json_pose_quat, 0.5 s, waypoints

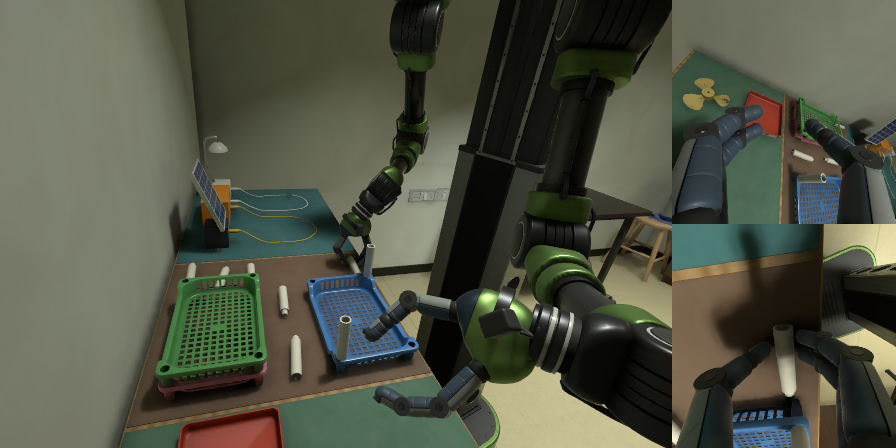R 249 -160 19, 1 3 -100, -96 29 0, 28, tips 0 -23 145, 12 22 146, -12 22 146. L 559 355 258, 75 -48 -45, -24 -84 50, 46, tips 0 32 145, 12 -31 147, -12 -31 147. Base. Camera 752 547 538, -48 -77 -42, -87 50 7
{"right": {"position": [0.249, -0.160, 0.019], "rotation": [0.013, -0.596, 0.803, 0.008], "gripper": 0.028, "thumb": [0.000, -0.023, 0.145], "index": [0.012, 0.022, 0.146], "middle": [-0.012, 0.022, 0.146]}, "left": {"position": [0.559, 0.355, 0.258], "rotation": [0.287, 0.852, 0.008, 0.438], "gripper": 0.046, "thumb": [0.000, 0.032, 0.145], "index": [0.012, -0.031, 0.147], "middle": [-0.012, -0.031, 0.147]}, "base": [0.000, 0.000, 0.000]}

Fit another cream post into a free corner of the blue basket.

{"right": {"position": [0.249, -0.159, 0.017], "rotation": [0.014, -0.593, 0.805, 0.008], "gripper": 0.014, "thumb": [0.000, -0.018, 0.145], "index": [0.012, 0.015, 0.147], "middle": [-0.012, 0.015, 0.146]}, "left": {"position": [0.559, 0.356, 0.258]}}
